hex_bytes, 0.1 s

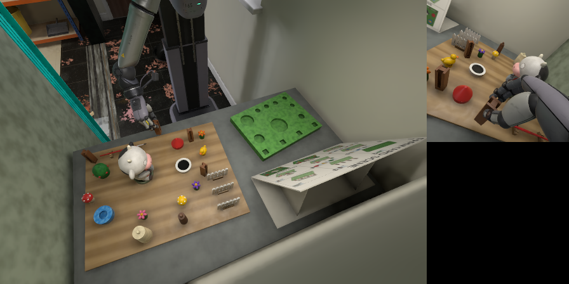R -214 591 457, 32 95 3, 8 1 -100, 15, tips 13 25 105, 19 53 105, 5 52 105, -8 35 48. Base. Camera 702, 1 84 54, 100 -1 0

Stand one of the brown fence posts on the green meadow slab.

8457FF72D800800800FE9800800800800800800800800800800800800800800800
